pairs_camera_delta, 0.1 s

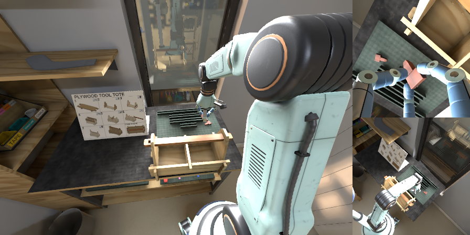R 156 -7 671, 9 71 70, -97 23 -11, 24, tips 0 -15 142, 22 7 145, -21 7 144. Base. Camera 696, 0 -70 -72

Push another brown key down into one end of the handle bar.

position x=+42 y=-4 z=-33 rotation rx=-1.0 ry=-4.7 rz=+8.1 grip=-15 thumb thumb_x=+0 thumb_y=+1 thumb_z=-1 index index_x=-14 index_y=-2 index_z=-5 middle middle_x=+13 middle_y=-3 middle_z=-5 | base forward=+0 left=+0 turn_left=+0.0
